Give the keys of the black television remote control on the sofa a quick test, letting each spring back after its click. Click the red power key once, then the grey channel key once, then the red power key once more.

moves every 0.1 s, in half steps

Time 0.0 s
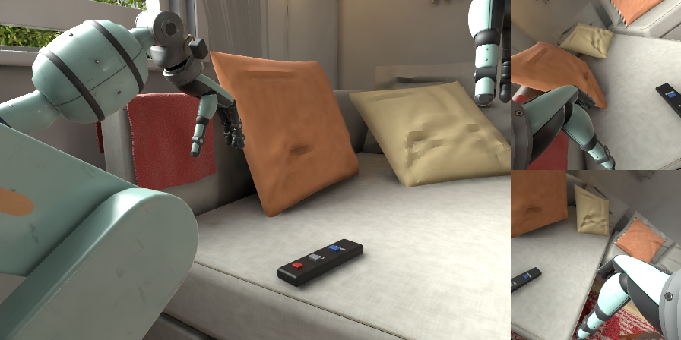C512 R564500353500600500559500580096t515488623i521606624m504606625r487607622e565471252 L484521418501600500440500420096t515512623i521394624m504394625r487393622e407512357

R499500499 L499500499
Lt507496501i500497499m500499500
Lt537474501i501491496m500491499r500496499
Lt558443487i503475486m500478495r499487495
Lt551418467i505470479m500461483r497472485
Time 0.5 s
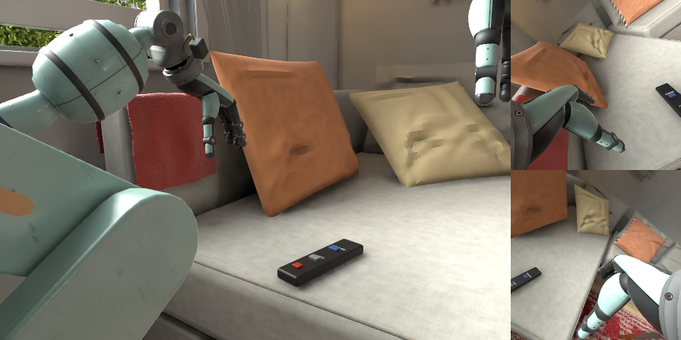C512 R564500353500600500559500580096t515488623i521606624m504606625r487607622e565471252 L484521418501600499440500420090t551489624i522385620m504384624r487388620e407512357

Lt511411453i505470475m500464479r496469480
Lt486438463i503484485
Lt479468482i501495495m500491491r498491492
Lt488491496i499501501m500499499
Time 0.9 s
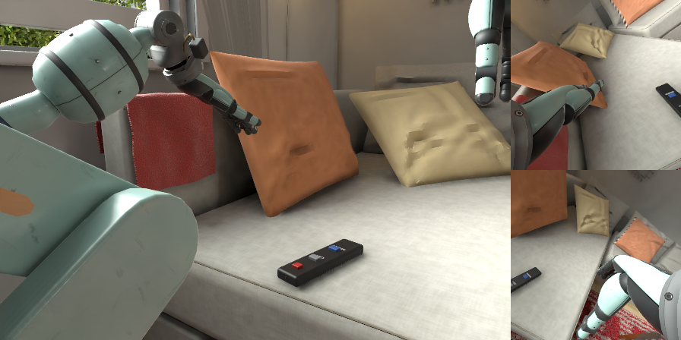C512 R564500353500600500559500580096t515488623i521606624m504606625r487607622e565471252 L484521418501600499440500420033t563401577i526359601m504348604r483358601e407512357

Lt495506506i493525519m500520514r500509508
Lt492521512i491558527m500574519r502555520
Lt482535511i493578519m501601486r506593496
Lt470543500i497561506m502581456r506585461
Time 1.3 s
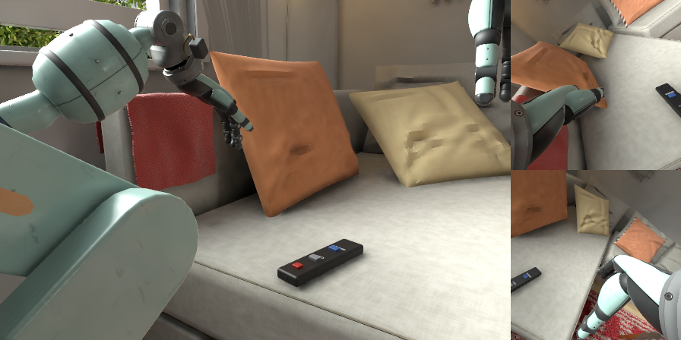C512 R564500353500600500559500580096t515488623i521606624m504606625r487607622e565471252 L484521418501600499440500420000t551418588i517414629m504420621r487413620e407512357

Lt472536494m502537457r503547447
Lt480523493i501516496m501508480r501512467
Lt492510496i500507498m501502493r501502489
Lt496503497m500500495r500500496
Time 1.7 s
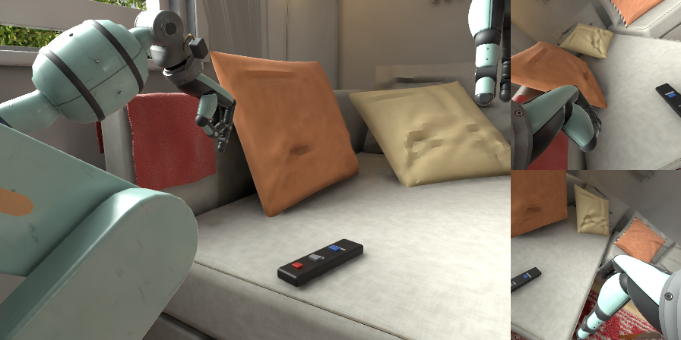C512 R564500353500600500559500580096t515488623i521606624m504606625r487607622e565471252 L484521418501600499440500420000t523453582i517450625m506457578r490460568e407512357

L508506488501502499500t498502499i500502500e505492509
L519512471504504496500t498502499m500500499r500500499e497496508
L533522450507508493500e496504496
L545530437509512492500e505512479
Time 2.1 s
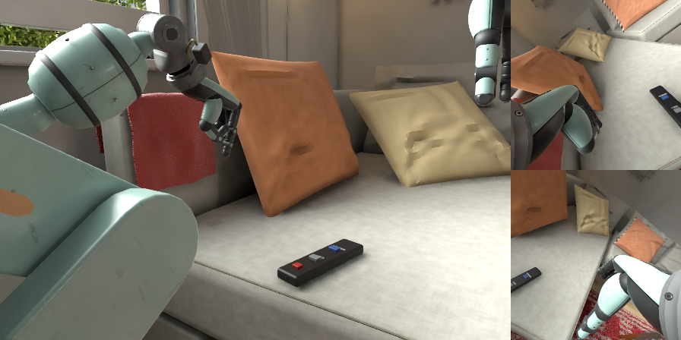C512 R564500353500600499559500580096t515488623i521606624m504606625r487607622e565471252 L489523413503600502437504422000t521456580i517453624m506457574r490460566e405513356

L552536427510514490500e499510482
L552542427512514489500e496508487
L551548428512514489500e501512477
L548550431512514489500e505512473
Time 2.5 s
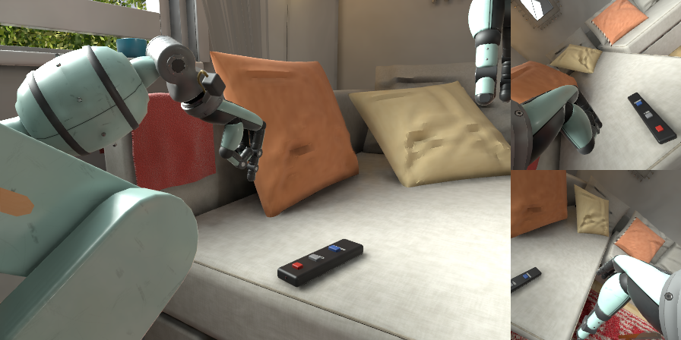C512 R564500353500600500559500580096t515488623i521606624m504606625r487607622e565471252 L500532398511599510430515430000t521456580i518454624m506457574r490460566e403517349

L543552435509514489500e500506489
L537554443507512490500e500504494
R499502499 L528550457507510493500
L521538470506508495500
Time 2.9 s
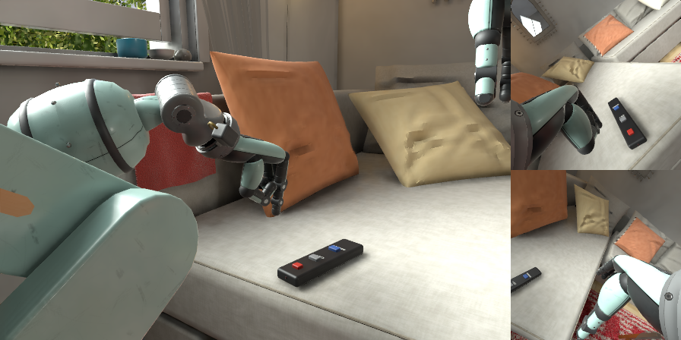C512 R564500353500600500559500580096t515488623i521606624m504606625r487607622e565471252 L508541387517597515426523437000t521456580i518454624m506457574r490460566e401519345

L511524482504504496500
hold
L499504499
hold
hold
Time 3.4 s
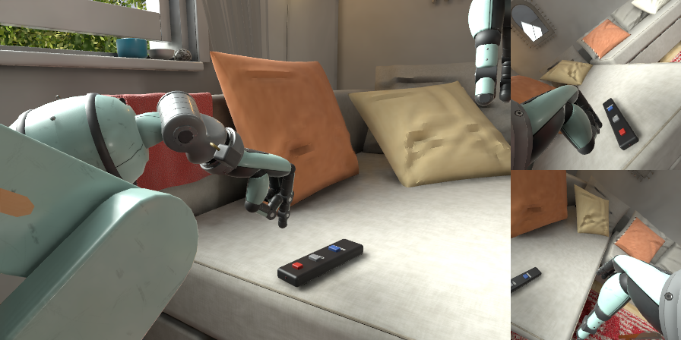C512 R564500353500600500559500580096t515488623i521606624m504606625r487607622e565471252 L510545384520597517425526439000t521456580i518454624m506457574r490460566e401520343

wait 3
L499502499
hold
hold
L500504497
L509512489e514490517
L519524482e518488522
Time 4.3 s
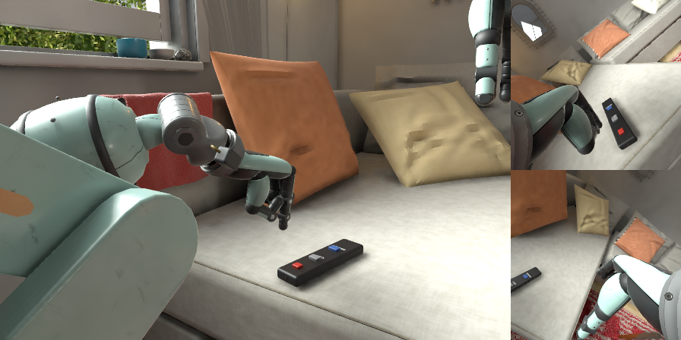C512 R564500353500600500559500580096t515488623i521606624m504606625r487607622e565471252 L511546383520597516425526439000t521456580i518454624m506457574r490460566e401520343

L520532484e522492512
L518538484
L512540489
L506542492
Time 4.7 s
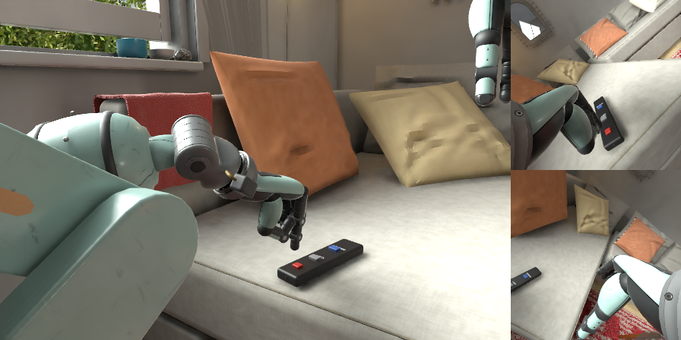C512 R564500353500600500559500580096t515488623i521606624m504606625r487607622e565471252 L515554381520597517425526439000t521456580i518454624m506457574r490460566e404520342

L503540494
L500534497
L499520499
hold
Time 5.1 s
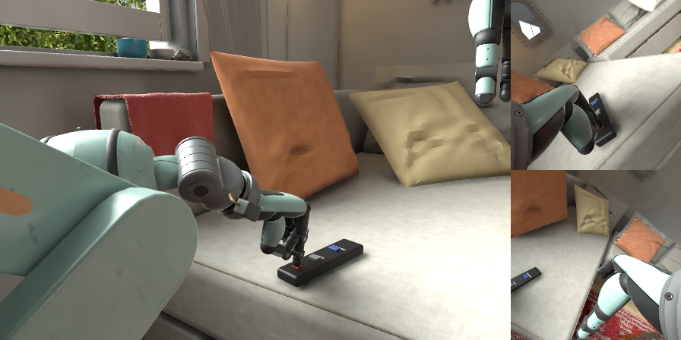C512 R564500353500600500559500580096t515488623i521606624m504606625r487607622e565471252 L516559380520596517425527439000t521456580i518454624m506457574r490460566e404520340

hold
L499496499
L501482501
L515476513i499497501
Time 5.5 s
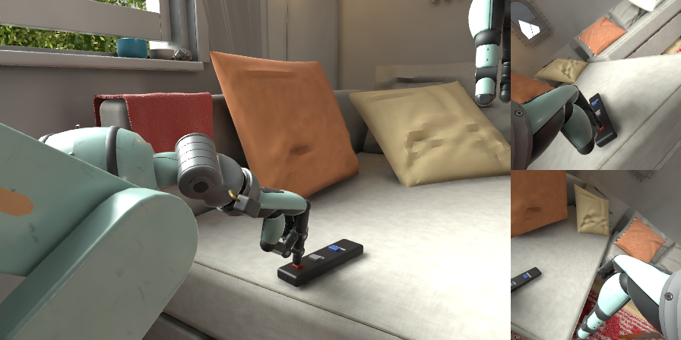C512 R564500353500600500559500580096t515488623i521606624m504606625r487607622e565471252 L516557380520597517425526439000t521456580i518454624m506457574r490460566e405520341

L529482525i500498501
L534496531
L530512527
L518524516
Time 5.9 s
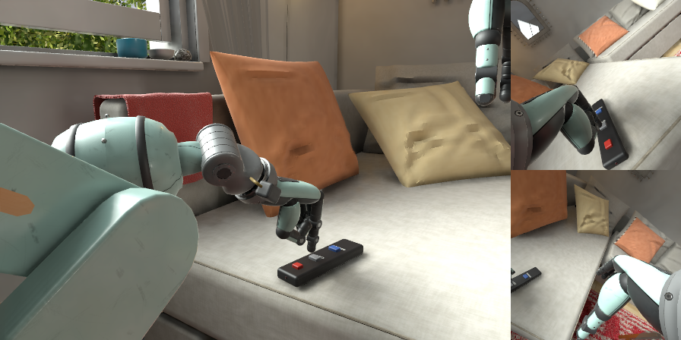C512 R564500353500600500559500580096t515488623i521606624m504606625r487607622e565471252 L522556386520597517425526439000t521456580i518452625m506457574r490460566e412518344

L506526503
L497518500
hold
L497496500
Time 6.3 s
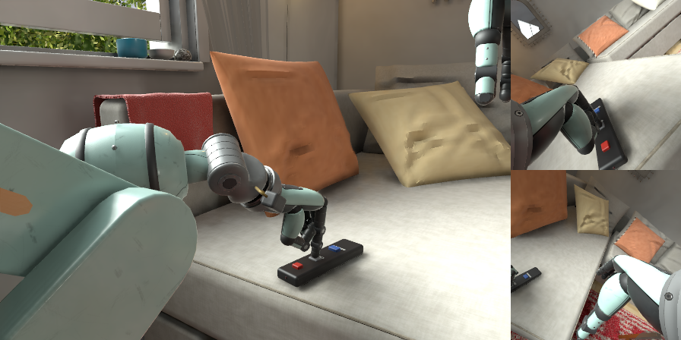C512 R564500353500600500559500580096t515488623i521606624m504606625r487607622e565471252 L523559387520596517425526439000t521456580i518452625m506457574r490460566e413518344

L494482497i499500500
L484478485500500500500i499501500
L468484472i500501500e474504505
L464498468
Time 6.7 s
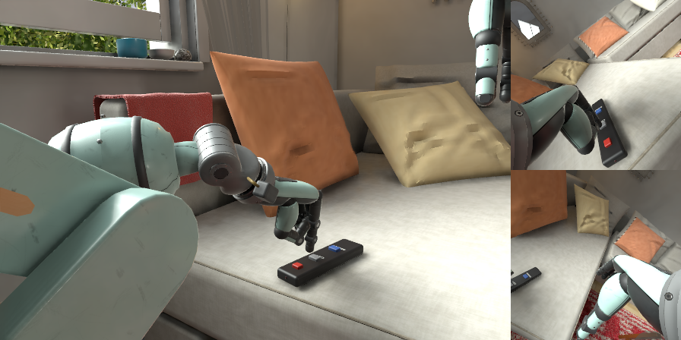C512 R564500353500600500559500580096t515488623i521606624m504606625r487607622e565471252 L520555384520597516425526439000t521456580i517452625m506457574r490460566e409519343

L468512472
L481524482
L492528491
L499520499
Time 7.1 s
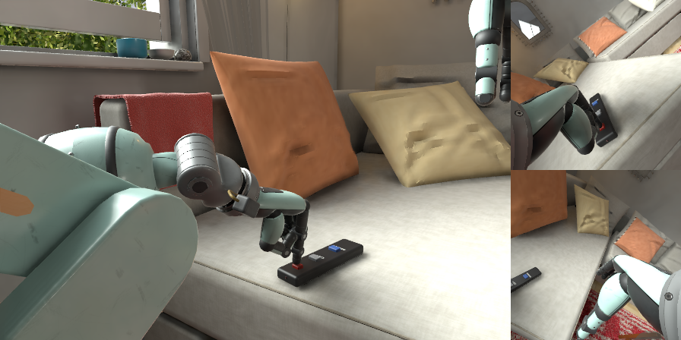C512 R564500353500600500559500580096t515488623i521606624m504606625r487607622e565471252 L515558380520597517425526439000t521456580i518453624m506457574r490460566e404520341

hold
L499490499
L497468497i499497501
L493444493
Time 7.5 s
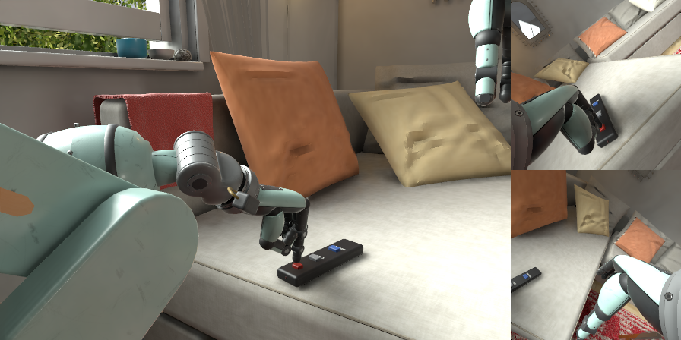C512 R564500353500600500559500580096t515488623i521606624m504606625r487607622e565471252 L515556380520597516425526439000t521456580i517453624m506457574r490460566e404520341

L485426487i500499500e494486535
L474422478e487486536
L466424472
L467442471i500501500
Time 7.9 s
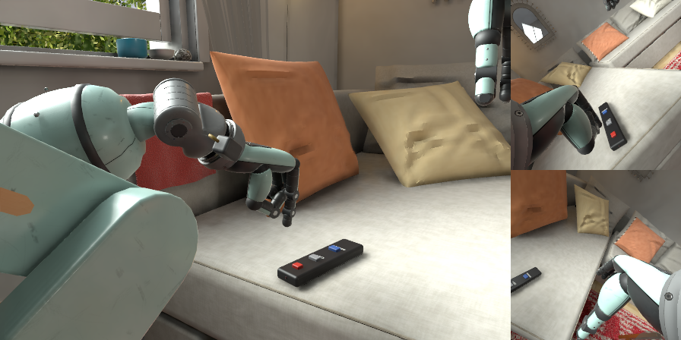C512 R564500353500600500559500580096t515488623i521606624m504606625r487607622e565471252 L510540376520596517425526439000t521456580i517452624m506457574r490460566e399519345

L472462479i500500501
L483482488i500501500
Li500499500
Li500499500
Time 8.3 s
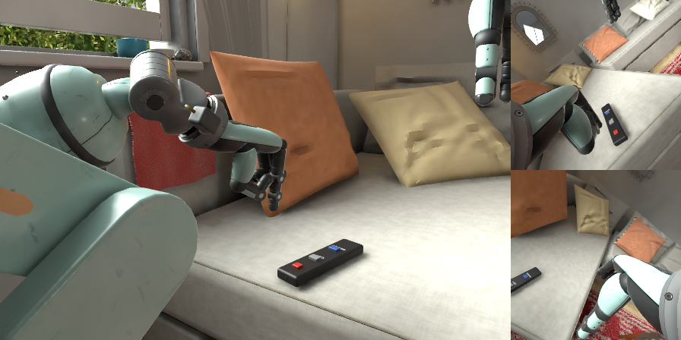C512 R564500353500600500559500580096t515488623i521606624m504606625r487607622e565471252 L506534373520597517425526439000t521456580i517453624m506457574r490460566e397519345

hold
hold
Lt500499507i499489503m500500504r500500501
Lt498507528i498476505m499497520r500502513
Lt496530543i498453503m498477542r499489539
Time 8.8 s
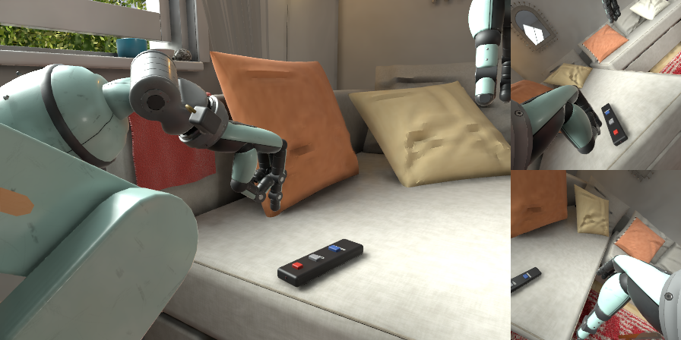C512 R564500353500600500559500580096t515488623i521606624m504606625r487607622e565471252 L507535373520597516425526439000t520456589i517447626m506457581r490461569e397519345

Lt495553535i502454500m498445545r498453553
Lt496549516i502463496m499447529r498435540
Lt498528501i504481496r499452517
Lt499511497i503490497m500482499r500473500
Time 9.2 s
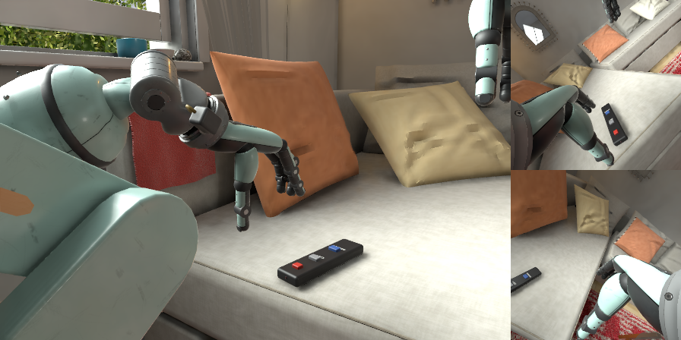C512 R564500353500600500559500580096t515488623i521606624m504606625r487607622e565471252 L507535373520597516425526439093t515509624i519398625m504403626r488404624e397519345

Lt500503499m500491499r500489498
hold
Lt500501500m500498500
hold
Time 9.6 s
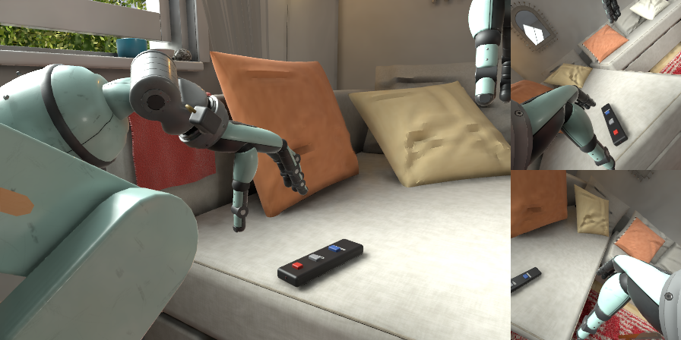C512 R564500353500600500559500580096t515488623i521606624m504606625r487607622e565471252 L507534373520597516425526439096t515512623i521397625m504394625r488393622e397519345

hold
hold
hold
hold
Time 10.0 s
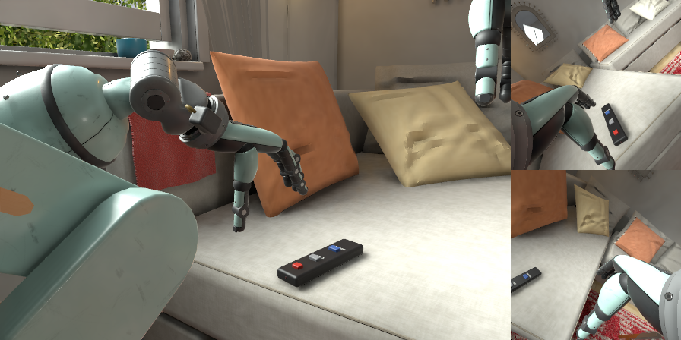C512 R564500353500600500559500580096t515488623i521606624m504606625r487607622e565471252 L507534373520597516425526439096t515512623i521397625m504394625r488393622e397519345

hold
hold
hold
hold
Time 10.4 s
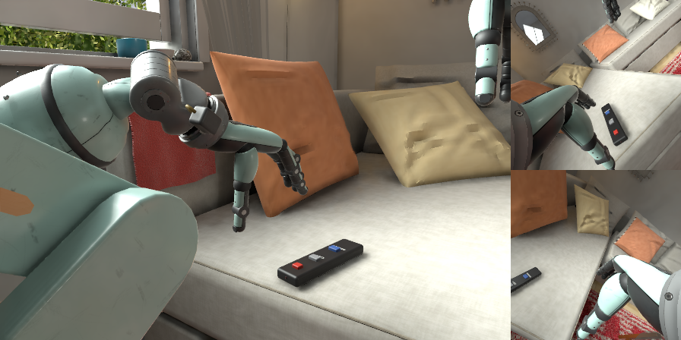C512 R564500353500600500559500580096t515488623i521606624m504606625r487607622e565471252 L507534373520597516425526439096t515512623i521397625m504394625r488393622e397519345

done
